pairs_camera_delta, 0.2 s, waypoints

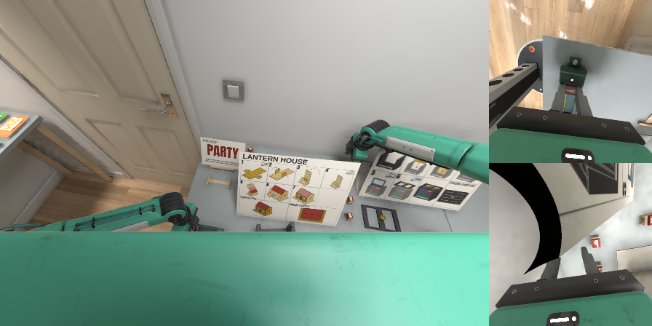R 478 -26 866, 3 41 91, -22 89 -40, 42. L -202 258 743, 9 60 80, 19 -80 57, 21. Base. Head 0 58. Camera 813, 0 -53 -85

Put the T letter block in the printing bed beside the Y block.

R: position x=+9 y=+4 z=+10 rotation rx=+0.6 ry=+0.0 rz=+0.0 | L: position x=+0 y=+0 z=+0 grip=-9 | base forward=+0 left=+0 turn_left=+0.0
